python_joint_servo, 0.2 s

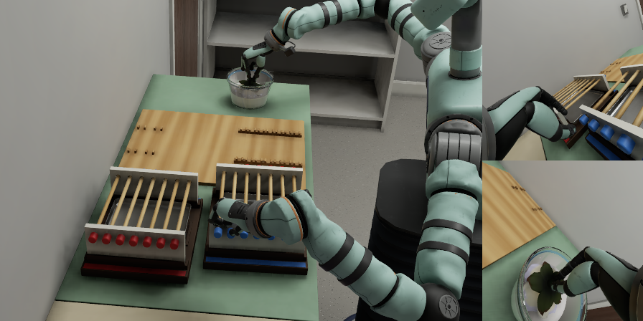R joints 83 83 -75 101 86 -53 52, 599 -312 83, 7 1 -100, 98 18 7, 0, tips 12 29 105, 15 42 105, 5 37 58. L joints 5 60 34 111 107 -79 27, 471 432 133, 28 -38 -88, -94 8 -33, 11, tips 12 -23 104, 13 -57 106, 5 -36 62. Torso joints 195. Base. Camera 241 1346 890, 18 -82 -54, -97 -25 4
right.servo_j([1.450, 1.445, -1.306, 1.763, 1.504, -0.919, 0.907])
right.gripper.move(0.000)
right.move_thumb(0.012, 0.029, 0.105)
right.move_index(0.015, 0.042, 0.105)
right.move_middle(0.005, 0.037, 0.058)
left.servo_j([0.092, 1.042, 0.598, 1.931, 1.872, -1.372, 0.471])
left.gripper.move(0.011)
left.move_thumb(0.012, -0.023, 0.104)
left.move_index(0.013, -0.057, 0.106)
left.move_middle(0.005, -0.036, 0.062)
torso.move(0.195)
base.move(0.000, 0.000, 0.000)

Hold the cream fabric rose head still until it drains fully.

right.move_thumb(0.014, 0.039, 0.103)
right.move_index(0.015, 0.037, 0.103)
right.move_middle(0.005, 0.037, 0.055)
left.move_index(0.013, -0.057, 0.105)
left.move_middle(0.005, -0.037, 0.062)
